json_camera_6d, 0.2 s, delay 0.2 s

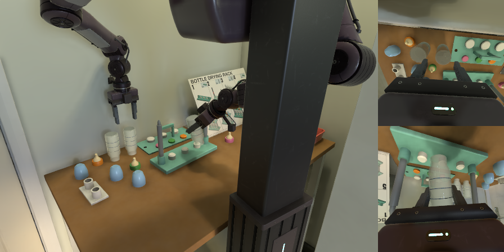R 17 3 978, -59 46 67, -49 46 -75, 51. L -259 -31 1015, 1 91 41, 77 -27 58, 67. Base. Camera 556, -1 -91 -41
{"right": {"position": [0.017, 0.003, 0.978], "rotation": [0.645, 0.763, 0.045, -0.487, 0.456, -0.745], "gripper": 0.051}, "left": {"position": [-0.259, -0.031, 1.015], "rotation": [-0.638, -0.309, 0.705, 0.770, -0.272, 0.577], "gripper": 0.067}, "base": [0.000, 0.000, 0.000]}

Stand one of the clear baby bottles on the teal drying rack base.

{"right": {"position": [-0.018, -0.002, 0.995], "rotation": [0.468, 0.880, 0.087, -0.560, 0.371, -0.741], "gripper": 0.042}, "left": {"position": [-0.259, -0.030, 1.015], "rotation": [-0.638, -0.308, 0.706, 0.770, -0.272, 0.577], "gripper": 0.067}, "base": [0.000, 0.000, 0.000]}
